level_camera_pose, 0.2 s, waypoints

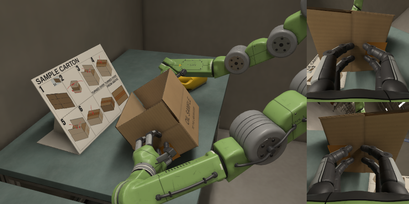R 48 517 985, -7 11 -99, -62 -78 -5, 18, tips 18 -20 148, 18 14 145, -18 16 146, -18 -18 147. L 7 518 709, 22 12 97, 58 78 -23, 18, tips 18 18 147, 18 -16 146, -18 -15 145, -18 24 149. Base. Camera 651, 0 47 88, 100 1 0
R512629496493511401438422495018t500500500i500500500m500500500r500500500 L502630427522512597558578477018t500500500i500500500m500500500r500500500 B500500500

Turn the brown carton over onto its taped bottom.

R512635496492528404472407475024t500502499i500507503m500502501 L502635428521528594520593468022i500497501m500491503r500494498
